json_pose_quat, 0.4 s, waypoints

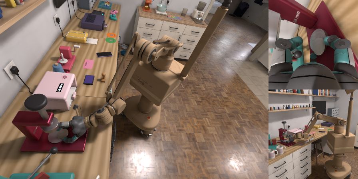R 841 -36 64, 80 -47 -38, -33 19 -93, 62, tips 0 -41 119, 36 21 120, -36 21 120. Camera 899 349 776, -58 -36 -73, -66 73 17
{"arm": {"position": [0.841, -0.036, 0.064], "rotation": [0.277, -0.414, 0.719, -0.484], "gripper": 0.062, "thumb": [0.000, -0.041, 0.119], "index": [0.036, 0.021, 0.120], "middle": [-0.036, 0.021, 0.120]}}

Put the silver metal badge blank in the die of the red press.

{"arm": {"position": [0.824, -0.027, 0.064], "gripper": 0.044, "thumb": [0.000, -0.030, 0.119], "index": [0.027, 0.016, 0.120], "middle": [-0.026, 0.015, 0.120]}}
